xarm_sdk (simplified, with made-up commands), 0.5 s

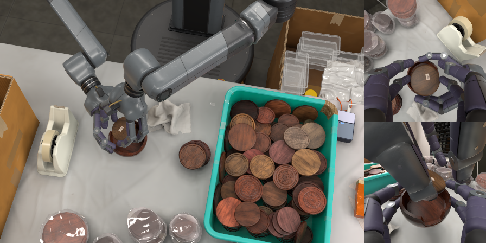R 770 -85 119, 65 73 -21, 74 -67 -1, 94, tips 22 -57 176, 22 57 176, -22 64 175, -22 -64 175. L 784 -101 180, 32 -25 -91, -62 -79 0, 54, tips 22 38 175, 22 -35 175, -22 -44 176, -22 45 176. Camera 1348 177 1550, -42 -7 -91, -19 98 1
right.set_servo_cartesian([770.2, -85.1, 118.6, -178.4, -78.0, 46.4])
right.set_gripper_position(531)
right.move_thumb(22.1, -56.9, 176.2)
right.move_index(22.1, 56.8, 176.2)
right.move_middle(-22.1, 64.0, 175.4)
right.move_ring(-22.1, -63.9, 175.3)
left.set_servo_cartesian([784.1, -100.9, 180.1, -180.0, -24.0, -38.0])
left.set_gripper_position(304)
left.move_thumb(22.1, 37.9, 175.1)
left.move_index(22.1, -35.4, 174.9)
left.move_middle(-22.1, -44.1, 175.8)
left.move_ring(-22.1, 45.2, 175.9)

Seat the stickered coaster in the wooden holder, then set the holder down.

right.set_servo_cartesian([770.1, -84.8, 119.0, -178.5, -78.0, 46.5])
right.set_gripper_position(533)
right.move_thumb(22.1, -57.0, 176.2)
right.move_index(22.1, 57.1, 175.3)
right.move_middle(-22.1, 13.1, 168.3)
right.move_ring(-22.1, -13.0, 168.3)
left.set_servo_cartesian([783.9, -100.5, 180.2, -179.9, -24.0, -38.0])
left.set_gripper_position(303)
left.move_thumb(22.1, 38.3, 174.9)
left.move_index(22.1, -35.9, 174.8)
left.move_middle(-22.1, -34.6, 174.3)
left.move_ring(-22.1, 35.3, 174.3)
